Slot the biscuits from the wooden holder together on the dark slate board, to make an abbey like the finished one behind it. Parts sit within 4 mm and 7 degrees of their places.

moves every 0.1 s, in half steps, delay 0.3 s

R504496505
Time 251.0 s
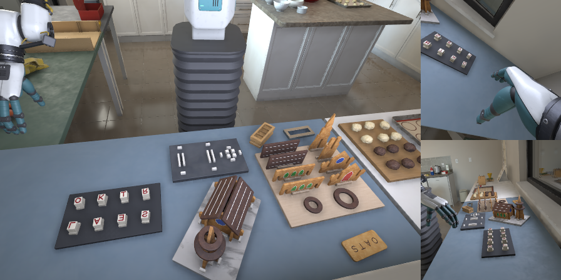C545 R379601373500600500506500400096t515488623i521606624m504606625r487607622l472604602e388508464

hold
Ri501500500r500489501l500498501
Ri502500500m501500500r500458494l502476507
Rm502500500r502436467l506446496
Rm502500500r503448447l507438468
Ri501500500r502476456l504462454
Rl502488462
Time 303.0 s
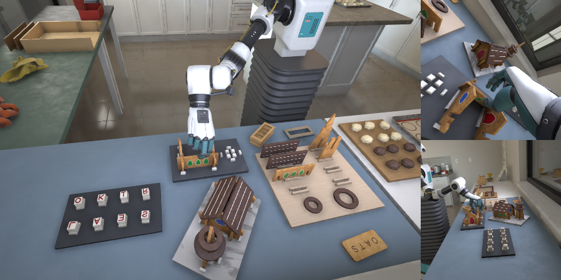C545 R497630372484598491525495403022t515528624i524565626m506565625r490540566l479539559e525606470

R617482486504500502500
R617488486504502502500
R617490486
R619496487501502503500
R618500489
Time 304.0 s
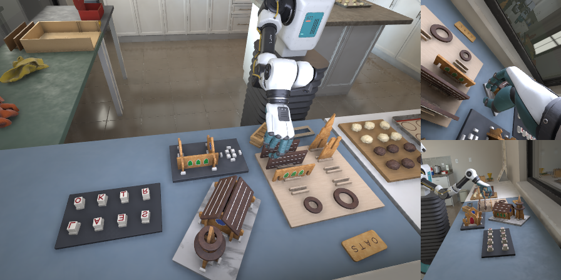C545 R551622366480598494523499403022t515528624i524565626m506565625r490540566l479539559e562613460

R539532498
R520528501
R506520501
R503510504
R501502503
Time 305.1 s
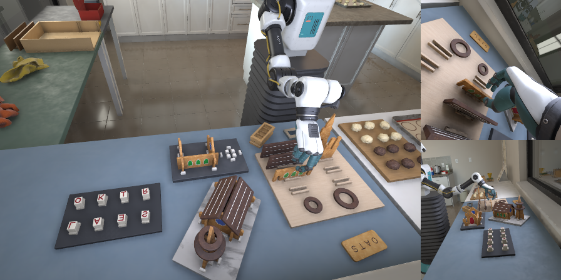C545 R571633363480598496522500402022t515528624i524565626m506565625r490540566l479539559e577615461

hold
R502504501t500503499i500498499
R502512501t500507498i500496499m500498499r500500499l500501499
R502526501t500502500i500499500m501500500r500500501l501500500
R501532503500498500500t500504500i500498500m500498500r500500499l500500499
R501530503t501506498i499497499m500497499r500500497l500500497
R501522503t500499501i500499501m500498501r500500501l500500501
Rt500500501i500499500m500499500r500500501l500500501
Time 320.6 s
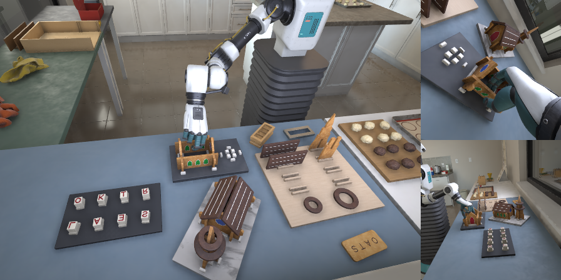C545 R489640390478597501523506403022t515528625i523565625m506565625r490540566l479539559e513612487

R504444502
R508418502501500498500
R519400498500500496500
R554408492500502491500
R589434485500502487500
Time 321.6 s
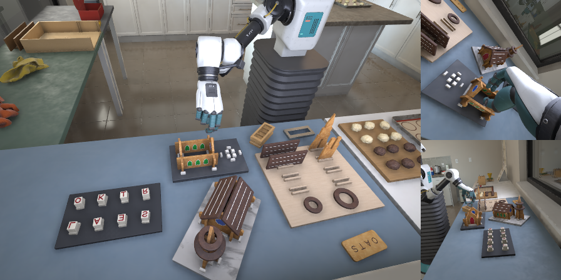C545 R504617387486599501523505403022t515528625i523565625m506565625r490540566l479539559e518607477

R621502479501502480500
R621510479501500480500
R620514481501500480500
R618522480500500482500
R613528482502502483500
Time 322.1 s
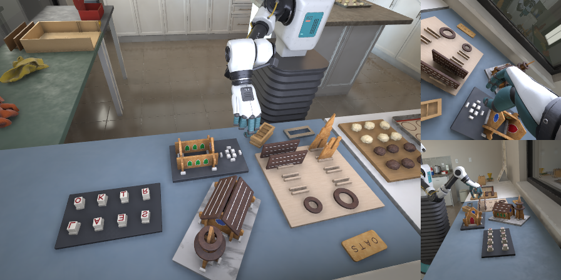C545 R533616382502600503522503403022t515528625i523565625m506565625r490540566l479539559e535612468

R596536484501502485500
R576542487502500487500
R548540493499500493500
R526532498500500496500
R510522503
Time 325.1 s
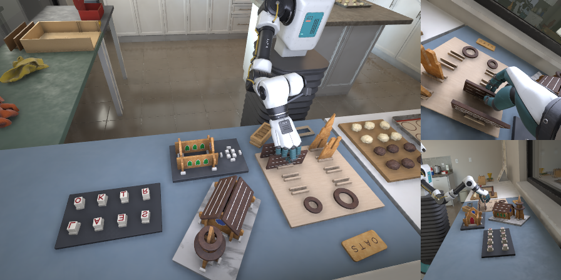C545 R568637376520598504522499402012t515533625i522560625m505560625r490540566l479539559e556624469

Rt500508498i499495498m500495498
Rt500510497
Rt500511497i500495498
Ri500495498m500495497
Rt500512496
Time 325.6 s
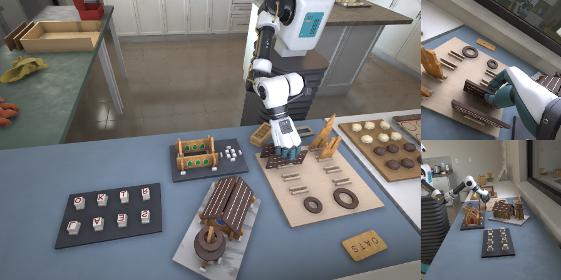C545 R568637376520598504522499402003t515538624i521556624m504556623r490540566l479539559e556624469

Ri500495498
hold
R501492503
R501488503
R499474502
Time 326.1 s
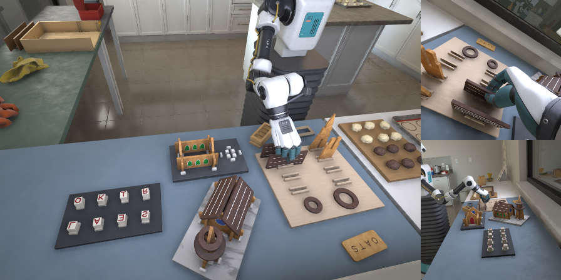C545 R568637376520598504522500402003t515539624i522556624m504556623r490540566l479539559e556624469

R496458503497500501500
R478440504491500500500
R446430508483498498500
R413432512478498495500
R393442512473500495500
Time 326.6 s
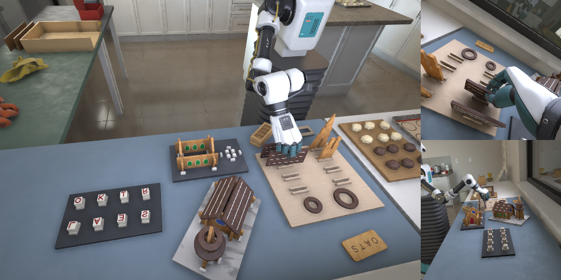C545 R566631375520598502522497402002t515539624i522557624m504556623r490540566l479539559e555622468

R385452513470500493500
R385460513467498494500
R385466513467498494500
R384472512467500494500
R381478513468500492500
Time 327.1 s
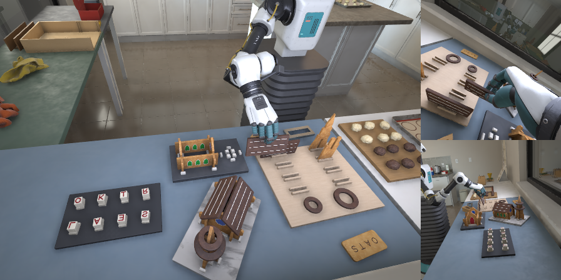C545 R544619377524596483522478405002t515539624i522557624m504556623r490540566l479539559e533619475

R384482512468498492500
R393486512470498493500
R402492511471500494500
R412498509475502496500
R421502509478500495500
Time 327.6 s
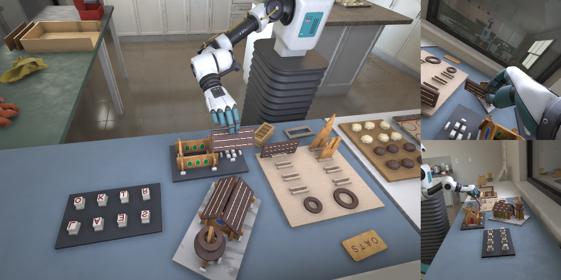C545 R516613378529587459522452415002t515539624i522557624m504556623r490540566l479539559e504606494

R431512507479500496500
R440524507481500497500
R456534507486500497500
R478534504
R495526504
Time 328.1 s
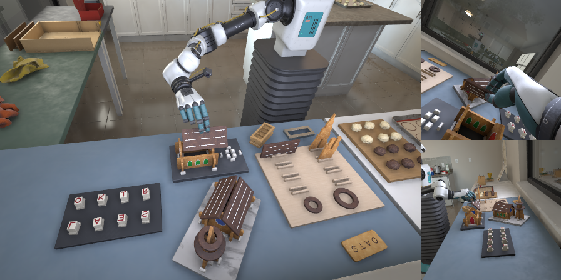C545 R495615379532576443520436426002t515539624i522557624m504556623r490540566l479539559e497595500

R503516504
R503504504
hold
hold
hold
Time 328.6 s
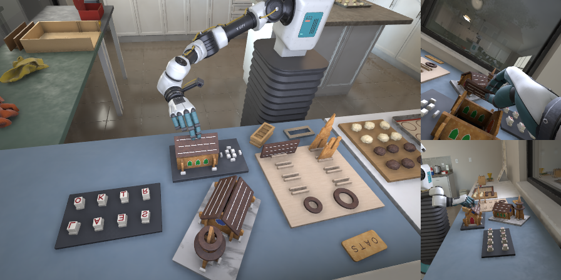C545 R491622379533573440519432429002t515539624i522557624m504556623r490540566l479539559e498598498

R505496503
R505496503502498501500
R505500503504498500500
R505500503504498500500
R504504505
R503506504
R503508504
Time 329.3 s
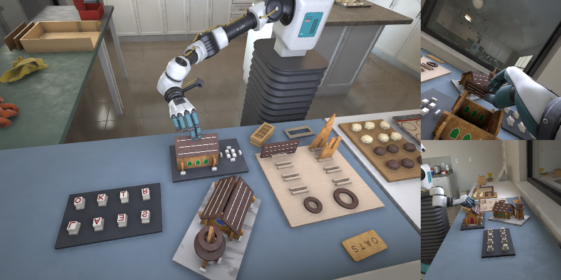C545 R491623379533574441520434428002t515539624i522557624m504556623r490540566l479539559e499598497

R503506504
R503506504
R503506504
R503506504
R503506504
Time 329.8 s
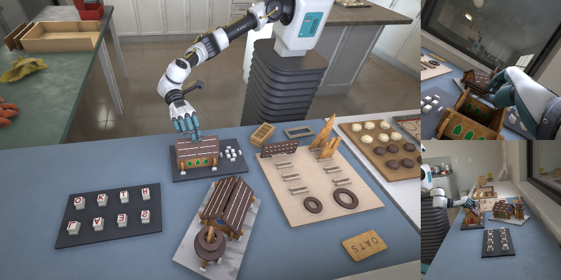C545 R491625379534574442520434427002t515539624i522557624m504556623r490540566l479539559e500600497

R503506504
R503504504
hold
hold
hold
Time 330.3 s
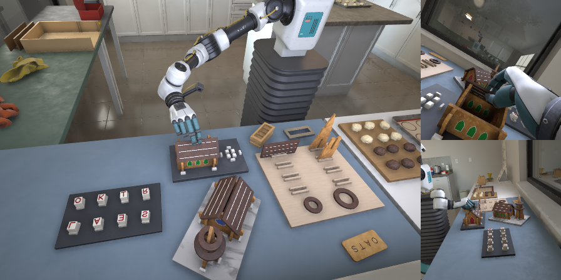C545 R491628379534574442520434427002t515539624i522557624m504556623r490540566l479539559e501601496

Rt498498500i500502500m500503500
Rt498497500i499502500
Rt498497500i499503500m501503500
Rm501503500
Rt500501500i499502500
Ri500502500m500503500
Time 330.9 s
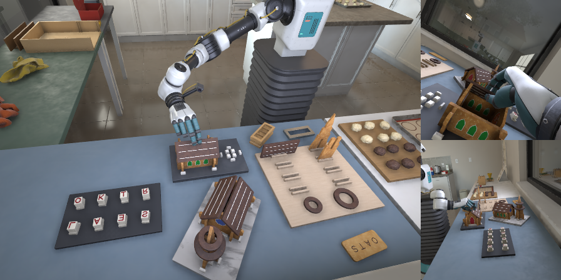C545 R491628379534574442520434427006t514537624i522558624m504558623r490540566l479539559e501601496

Rt500502500i500502500m500503500
Ri500502500m500504501
Ri500503500m500504501
Ri500503500m499504501
Ri500503500m499504501
Ri500504501m500504501
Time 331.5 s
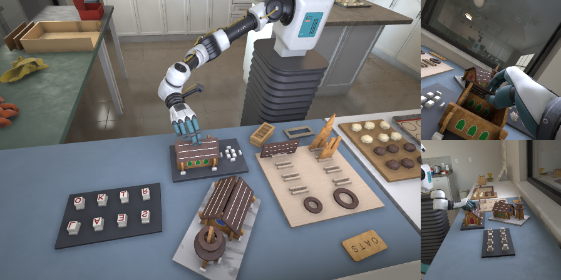C545 R491628379534574442520434427010t513537625i521562624m505563623r490540566l479539559e501601496

Ri500504501m500504501
R503494504i500504500m500504500
R501490507m500504500
R501486512i500503500m500504500
R500480518i501504501m500504501
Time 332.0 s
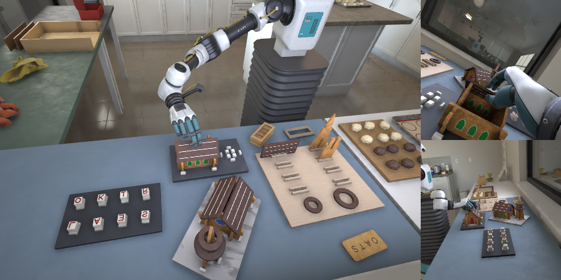C545 R491628379534574442520434427017t513537625i521568625m504570624r490540566l479539559e501601496

R500476522i501504500m500502500
R497474523i500504500m500501500
R501478521i500503500
R502482514
R502488510t500501500
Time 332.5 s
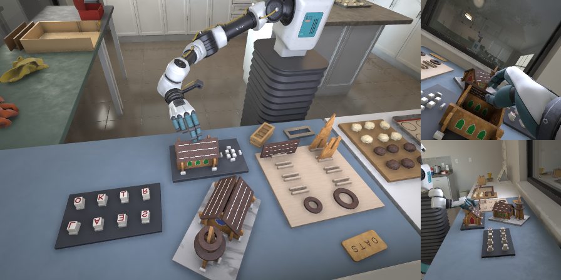C545 R490625382533574442520434427022t513538624i521573625m504575625r490540566l479539559e497596501

R502492505
Rm500500501
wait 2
R503486504t502493500i502490500m502489500
R503474504m502488500
R504450505502500501500i502489500m502489500
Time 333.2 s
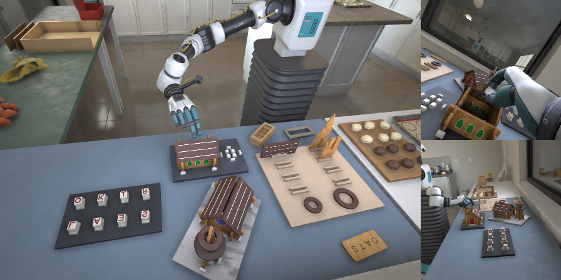C545 R490623384534574442520434427022t513539624i521575625m504575625r490540566l479539559e495593503

R512434504504498502500i501496500
R542434506508494506500i500501500m500499499
R575452507512490511500i500498500
R599480508517486515500i500498500
R603504506519488516500
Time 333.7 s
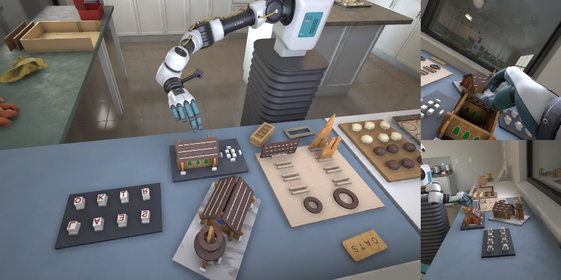C545 R491614384533575444521436427016t515532624i524564625m506562626r490540566l479539559e493587504

R597522505519490516500m500499501
R589526503517492515500
R587524502514494516500
R589524503513496518500
R592522500513498523500
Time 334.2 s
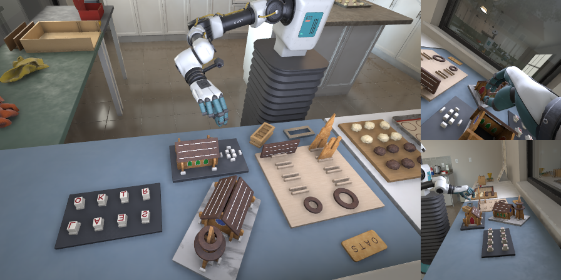C545 R513613386528586458536450421016t515532624i524562625m506563625r490540566l479539559e494591504

R596522498512500524500
R597518496512504524500
R597516496512508524500
R595510499512514524500
R589508501510518523500
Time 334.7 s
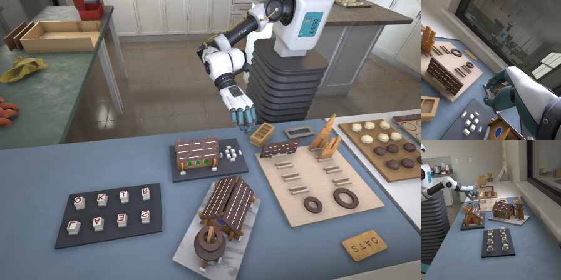C545 R534620386514594469544466417016t515532624i524562625m506562626r490540566l479539559e511615493

R586504504507520522500
R580506507506522519500
R571514514506524514500
R561522518505524512500
R540528514503518508500
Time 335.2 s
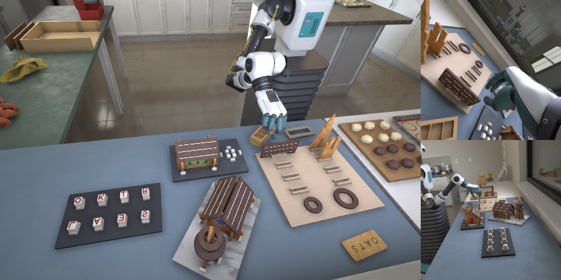C545 R553623386495597476539480410016t515532624i524562625m506562626r490540566l479539559e540629481

R520528508502510505500
R505522503
R501512503
hold
hold
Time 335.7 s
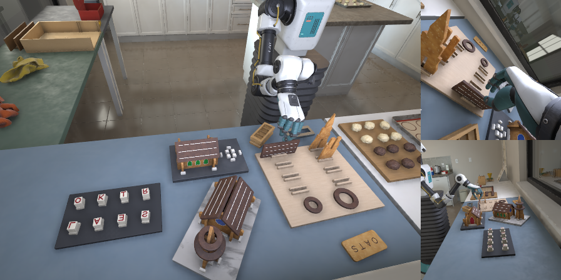C545 R565629389483597481525486404016t515532624i524562625m506562626r490540566l479539559e566636481

hold
R502496501
hold
R502500501
R502504501498502499500
R502514501
R502524501
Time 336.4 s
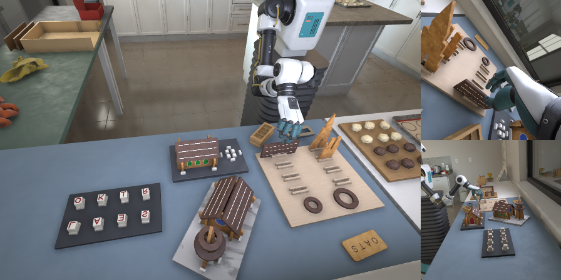C545 R565631388483597481525486404016t515532624i524562625m506562626r490540566l479539559e566637481

R502526501
R501522503
R501512503
hold
hold
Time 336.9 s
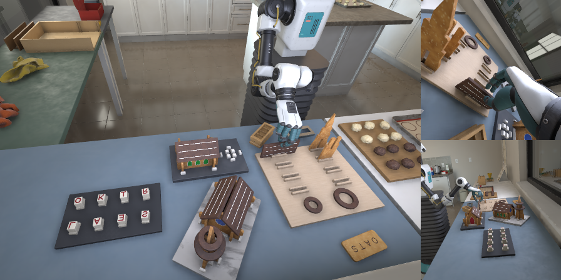C545 R565636388483597481525485404016t515532624i524562625m506562626r490540566l479539559e566639484

hold
Rt500506500i498497500m499495498
hold
Rt500507499i498496499m499495498
Rt501508498i499495498m499495497
Rt501510498i499495499
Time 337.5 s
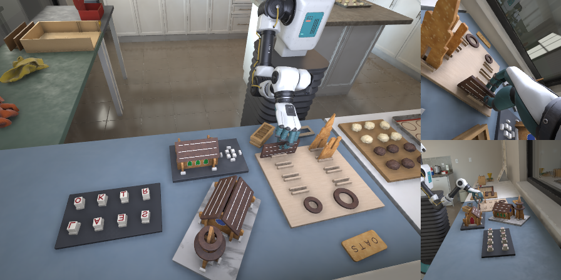C545 R565637388483597481525485404011t515534625i523561625m505559625r490540566l479539559e566639485

Rt501510497m499495497
hold
R502496501t500511496i500495498
hold
hold
hold
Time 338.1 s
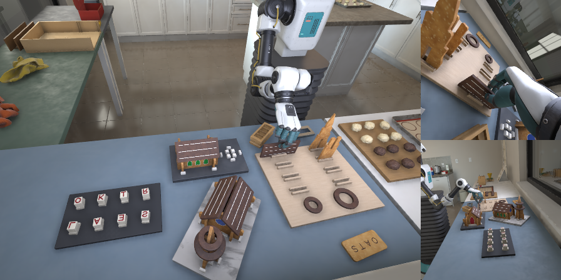C545 R565637388483597481525485404003t515539624i521557625m503557623r490540566l479539559e566639485

R501488503
R501478503
R502462501
R499446502
R487420503
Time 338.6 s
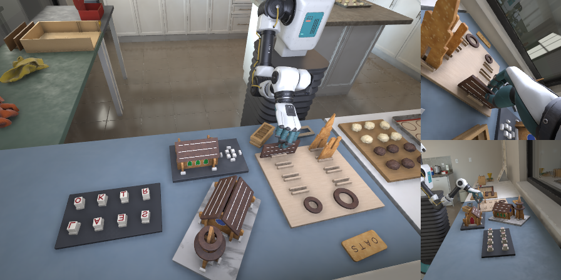C545 R565637388483597481525485404003t515539624i521557624m503557623r490540566l479539559e566639484

R467406503504498502500
R436410503508498502500
R409424503513498502500
R391440502513500502500
R385450504513500502500
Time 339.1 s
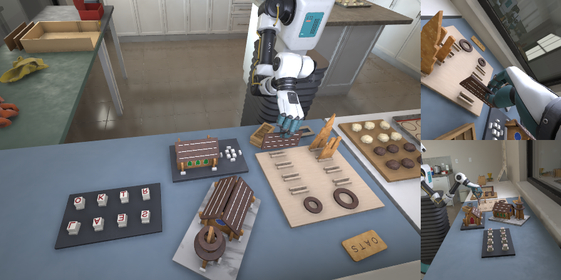C545 R563623388483597481525485404003t515539624i521557624m503556623r490540566l479539559e563633477

R385460504513500502500
R384464503514500503500
R382468502513500505500
R379474503513498505500
R379482503513498502500
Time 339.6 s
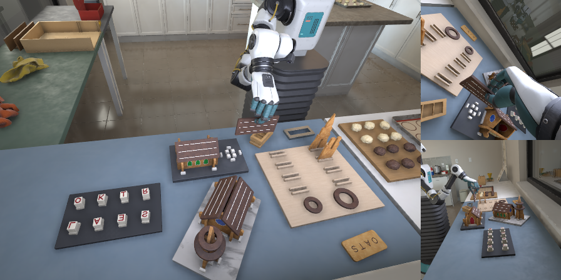C545 R537610388482598491526496403003t515539624i521557624m503556623r490540566l479539559e538619471

R379488503513500502500
R382500502513500505500
R388514503513498505500
R419538504510498503500
R451556504
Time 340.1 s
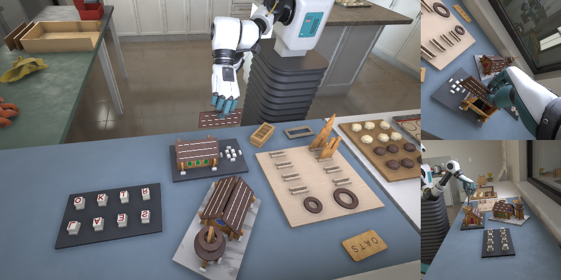C545 R504605389479598504527509404003t515539624i521557624m503556623r490540566l479539559e522601470

R483556502
R496540503
R504522502
R503512504
R503504504
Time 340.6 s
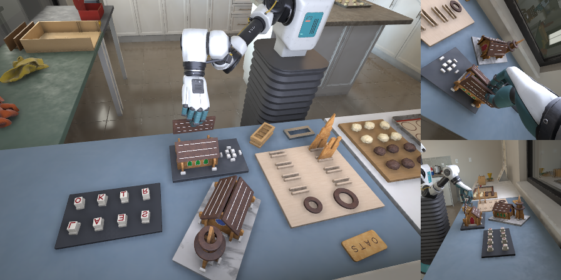C545 R489616389478597510527515405003t515539624i521557624m503556623r490540566l479539559e519600472

hold
hold
hold
R504494502502500501500
hold
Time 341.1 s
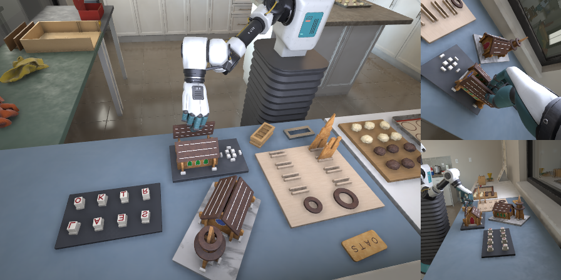C545 R489619389478597509527515405003t515539624i521557624m503556623r490540566l479539559e519602473

R504496500504502500500
R504496502504502500500
R504496500506502501500
R502496501506500501500
R502496501506500501500
R504496502506500501500
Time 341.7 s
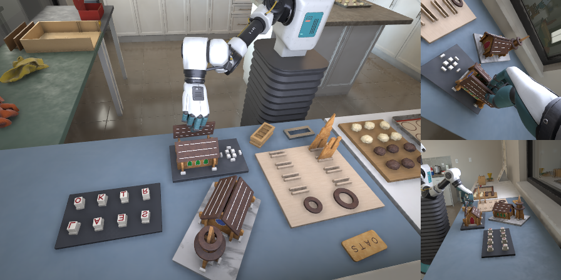C545 R490619389478597512526518405003t515539624i521557624m503556623r490540566l479539559e520601471

R504496500506502501500
R504494500506502501500
R502494501506502501500
R504496502506502501500
R502496501506502501500
